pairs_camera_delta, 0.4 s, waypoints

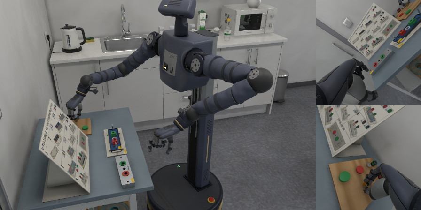R -472 75 1653, -2 89 45, -66 33 -68, 7, tips 15 36 124, 23 58 125, 6 58 125, -10 41 58, -21 40 53. L 6 201 1259, -20 95 24, 96 14 23, 43, tips 15 -7 124, 15 -86 125, 6 -43 75, -10 -40 66, -21 -39 60. Base. Camera 897, -2 -88 -48

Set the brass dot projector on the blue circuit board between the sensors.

R: position x=+70 y=-3 z=-55 rotation rx=-10.7 ry=-0.2 rz=+13.9 grip=-7 thumb thumb_x=+1 thumb_y=+16 thumb_z=-6 index index_x=-2 index_y=-9 index_z=-3 middle middle_x=+0 middle_y=-8 middle_z=-4 ring ring_x=+0 ring_y=+1 ring_z=-2 little little_x=+0 little_y=+1 little_z=-2 | L: position x=+1 y=-1 z=+0 grip=+1 thumb thumb_x=+0 thumb_y=+0 thumb_z=+0 index index_x=+0 index_y=+0 index_z=+0 middle middle_x=+0 middle_y=+0 middle_z=+0 ring ring_x=+0 ring_y=+0 ring_z=+0 little little_x=+0 little_y=+0 little_z=+0 | base forward=+0 left=+0 turn_left=+0.0
